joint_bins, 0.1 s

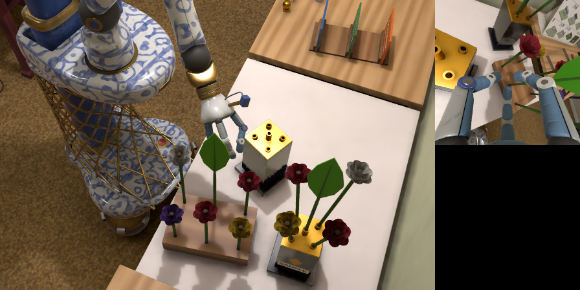R joints -26 23 -31 132 32 -19 77, 562 -94 215, 67 -34 -66, -37 -92 10, 26, tips 0 -21 146, 18 10 147, -18 10 147. Torso joints 508. Base. Camera 901 -631 1239, -31 44 -84, 82 58 0

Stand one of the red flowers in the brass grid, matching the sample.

133 140 134 129 124 103 141 46 128 128 128 128 128 128 128 128 128 128 128 128 128
